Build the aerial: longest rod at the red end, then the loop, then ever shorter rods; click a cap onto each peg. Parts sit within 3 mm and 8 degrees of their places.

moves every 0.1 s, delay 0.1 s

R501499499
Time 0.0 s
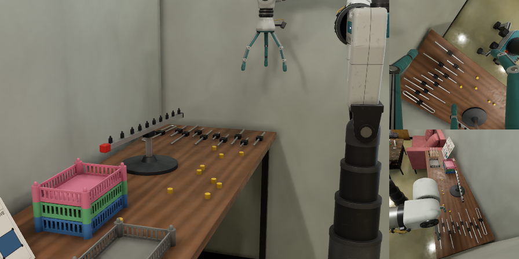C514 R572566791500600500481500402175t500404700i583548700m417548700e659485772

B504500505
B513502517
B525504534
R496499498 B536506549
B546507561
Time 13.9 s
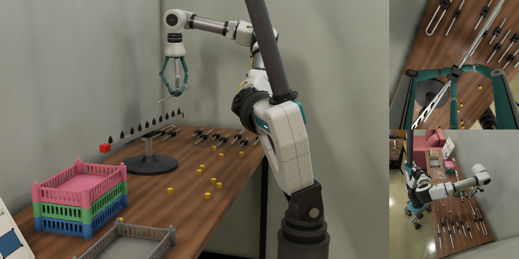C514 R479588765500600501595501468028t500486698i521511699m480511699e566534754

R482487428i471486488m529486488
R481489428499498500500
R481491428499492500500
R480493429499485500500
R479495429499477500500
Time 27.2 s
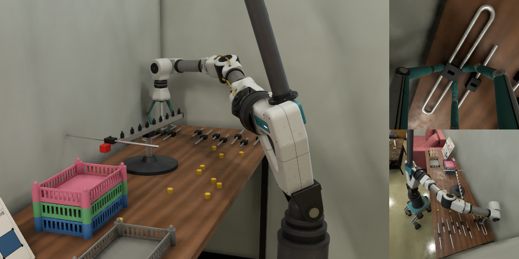C514 R462643822500600500592500460040t500469698i520514698m480513698e535564767

Rt500517496i484488494m516488494
Rt500514497i487489495m513490496
Rt500513497i488490496m511491496
Rt500512497i489491496
Rt500512498i490491497m510491497
hold
R501497499
R502487497m509492497
R502473492t500511498i491492497m508492497e498499500
R504456482t500510498i492492497
R505444469i493492497m507493497
R506441458t500510498m507493498
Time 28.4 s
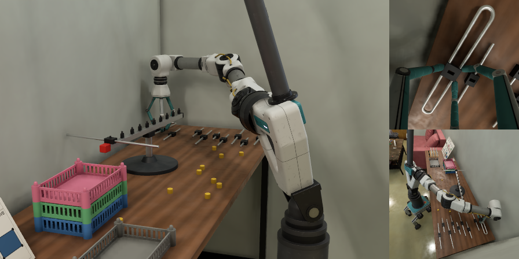C514 R462635819500600500592500460041t500469699i520514698m480513698e538560767

R506442448
R505447441
R504452437
R503456434e516481493
R502460432
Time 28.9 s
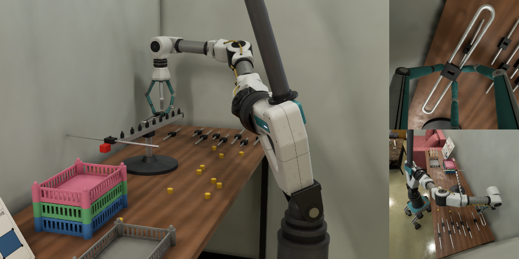C514 R463614799500600501592500460041t500469699i520513698m480513698e548547763

R501463431
R500466430499499500500
R498468428499495500500
R497470427499488500500
R496472427499480500500
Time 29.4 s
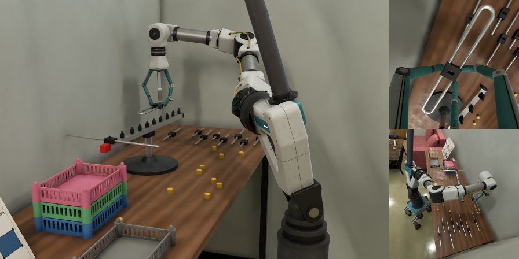C514 R462601772500600501593500462041t500469699i520513698m480513698e551540759

R495474426499473500500
R494475426499469500500m507492498
R492477426499467500500
R491479426499466500500
R490481425499466500500
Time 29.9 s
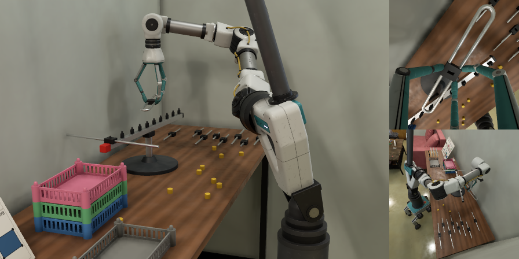C514 R459591743500600501600500499041t500469699i520513698m480513699e545536757

R489483424499466500500
R488485424499466500500i494492498m506492497
R486488424499466500500
R485490424499466500500
R483494424499467500500
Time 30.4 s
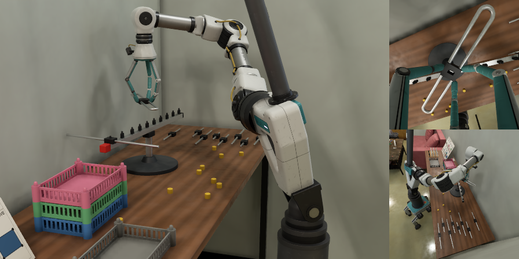C514 R454585714500600501590499544041t500469699i521513698m480513698e532527750

R482497425499467501500
R481502425499467501500i493491497m507492497
R480508427499466500500
R479518431499468500500
R480528438499471500500t500512497i492491497m507491497
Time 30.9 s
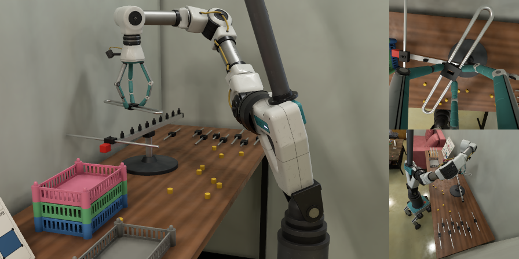C514 R446586685500600501561499579041t500468699i521513698m480513698e515518736

R485533455499480501500t500513497i491491497m508491497
R491532472
R496522487
hold
R500503498499500500500
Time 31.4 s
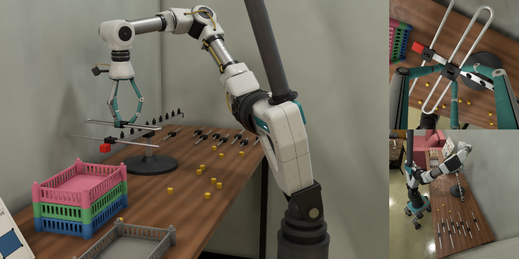C514 R440598670500600501543499590041t500468699i521513698m480513698e506518730

R502500499499500500500
hold
hold
hold
R502500499
